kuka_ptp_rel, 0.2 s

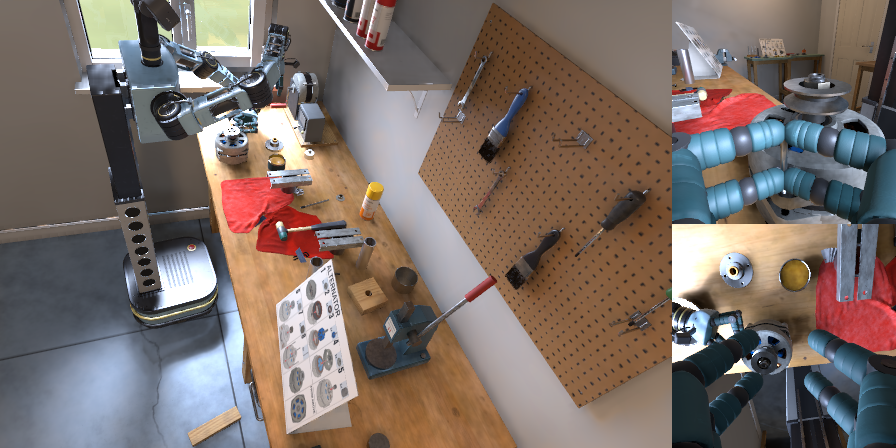R joints 113 10 -92 71 111 -99 164, 490 -4 387, 0 0 -100, -21 -98 0, 34, tips 19 -25 131, 19 25 131, -19 24 131, -19 -25 131. L joints 62 26 -111 41 -2 103 138, 408 111 119, -54 -84 0, -84 54 -1, 0, tips 19 7 108, 19 -7 108, -19 -6 108, -19 6 108. Torso joints 857. Base. Camera -85 -1414 1281, 41 55 -72, 89 -42 19

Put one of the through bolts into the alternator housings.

R: GRIP(34.7)
L: PTP_REL {A1 -0.44, A2 -0.47, A3 0.00, A4 -1.00, A5 -0.05, A6 0.41, A7 -0.29}
